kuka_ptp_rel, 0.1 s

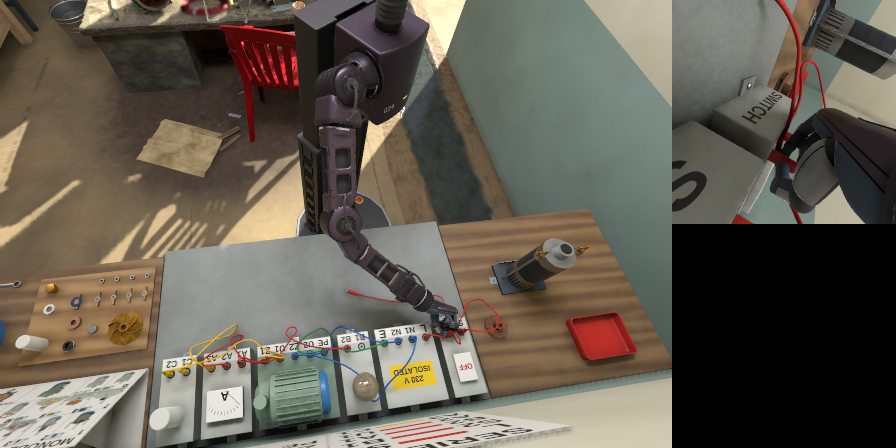R joints 42 36 -77 55 -89 -19 79, 638 -244 70, 85 -40 -34, 41 91 -3, 1, tips 13 29 89, 15 47 93, 5 38 53, -9 36 47, -18 35 43. Torso joints 788. Base. Camera 501 -601 1026, -31 33 -89, 68 73 3

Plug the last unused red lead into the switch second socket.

PTP_REL {A1 0.09, A2 -0.09, A3 -0.14, A4 -0.24, A5 -0.24, A6 0.11, A7 0.54}
GRIP(0.0)
